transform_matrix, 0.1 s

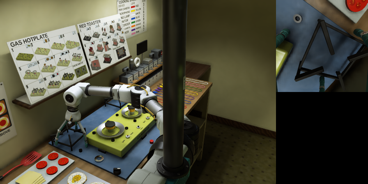R 725 -311 40, 14 2 -99, 99 5 14, 175, tips 0 -95 199, 81 47 199, -81 47 200. Base. Camera -211 496 914, 47 -76 -44, -85 -52 -1
matrix: -0.049 0.988 0.143 0.725 0.999 0.047 0.020 -0.311 0.014 0.144 -0.989 0.040; gripper: 0.175; thumb: 0.000 -0.095 0.199; index: 0.081 0.047 0.199; middle: -0.081 0.047 0.200
base: 0.000 0.000 0.000

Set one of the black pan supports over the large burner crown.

matrix: -0.049 0.988 0.144 0.725 0.999 0.047 0.021 -0.310 0.014 0.145 -0.989 0.040; gripper: 0.168; thumb: 0.000 -0.089 0.199; index: 0.077 0.044 0.199; middle: -0.077 0.045 0.200
